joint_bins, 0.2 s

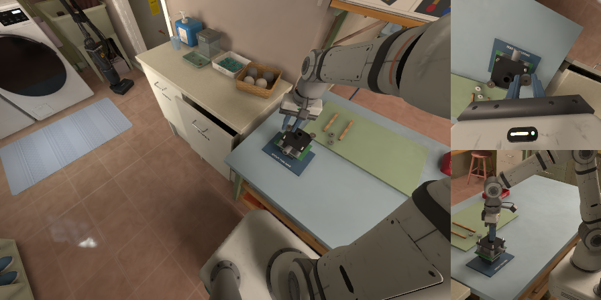R joints -40 11 110 1 59 -168, 403 292 179, -1 0 -100, -46 89 1, 23. Torso joints 489. Base. Camera -27 198 626, 38 37 -85, 69 -72 0

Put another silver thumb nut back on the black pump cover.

128 132 133 128 118 128 47 128 128 128 128
